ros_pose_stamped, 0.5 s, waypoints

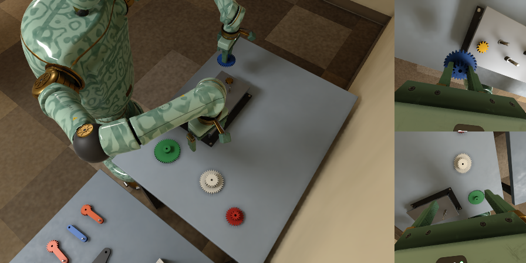R 562 -231 1067, 0 0 -100, -54 -84 0, 110. L 540 206 957, 0 1 -100, -25 -97 -1, 32. Base. Camera 633 -598 1803, -13 45 -88, 97 26 -1
right_pose: {position: {x: 0.5616, y: -0.2307, z: 1.0671}, orientation: {x: -0.959, y: 0.283, z: 0.000, w: 0.002}}
right_gripper: {position: 0.1100}
left_pose: {position: {x: 0.5395, y: 0.2062, z: 0.9575}, orientation: {x: -0.992, y: 0.125, z: 0.003, w: 0.003}}
left_gripper: {position: 0.0320}
base: {forward: 0.0000, left: 0.0000, turn_left: 0.000}

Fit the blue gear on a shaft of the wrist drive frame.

right_pose: {position: {x: 0.5617, y: -0.2308, z: 1.0671}, orientation: {x: -0.959, y: 0.283, z: 0.000, w: 0.002}}
left_pose: {position: {x: 0.5802, y: 0.0923, z: 0.9565}, orientation: {x: -0.979, y: 0.205, z: 0.002, w: 0.001}}
left_gripper: {position: 0.0222}
